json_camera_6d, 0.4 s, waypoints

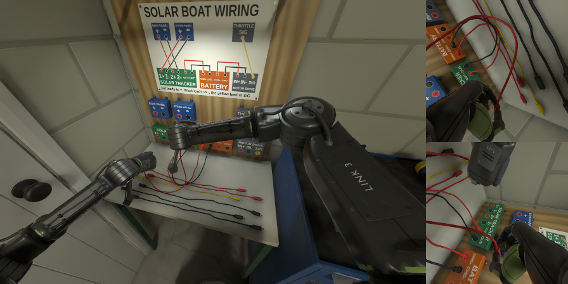R -109 -18 613, 40 4 92, -88 -25 39, 3, tips 18 34 106, 19 58 108, 6 45 63, -10 43 56, -22 42 51. L -323 92 637, -67 -4 74, -74 5 -67, 3, tips 18 -34 106, 19 -59 108, 6 -45 63, -10 -42 57, -21 -41 52. Base. Head -2 39. Camera 585, 0 -78 -63
{"right": {"position": [-0.109, -0.018, 0.613], "rotation": [-0.247, 0.967, 0.066, -0.883, -0.253, 0.394], "gripper": 0.003, "thumb": [0.018, 0.034, 0.106], "index": [0.019, 0.058, 0.108], "middle": [0.006, 0.045, 0.063], "ring": [-0.010, 0.043, 0.056], "little": [-0.022, 0.042, 0.051]}, "left": {"position": [-0.323, 0.092, 0.637], "rotation": [0.006, 0.998, 0.060, -0.743, 0.045, -0.668], "gripper": 0.003, "thumb": [0.018, -0.034, 0.106], "index": [0.019, -0.059, 0.108], "middle": [0.006, -0.045, 0.063], "ring": [-0.010, -0.042, 0.057], "little": [-0.021, -0.041, 0.052]}, "base": [0.000, 0.000, 0.000], "head": [-0.034, 0.682]}

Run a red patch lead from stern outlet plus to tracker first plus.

{"right": {"position": [-0.174, -0.067, 0.628], "rotation": [-0.107, 0.994, 0.030, -0.969, -0.111, 0.221], "gripper": 0.000, "thumb": [0.019, 0.043, 0.102], "index": [0.020, 0.050, 0.103], "middle": [0.006, 0.045, 0.063], "ring": [-0.010, 0.043, 0.056], "little": [-0.021, 0.042, 0.051]}, "left": {"position": [-0.340, 0.080, 0.641], "rotation": [-0.141, 0.990, 0.018, -0.751, -0.095, -0.654], "gripper": 0.000, "thumb": [0.018, -0.037, 0.104], "index": [0.019, -0.055, 0.106], "middle": [0.006, -0.044, 0.063], "ring": [-0.010, -0.042, 0.057], "little": [-0.021, -0.042, 0.051]}, "base": [0.000, 0.000, 0.000], "head": [-0.032, 0.681]}
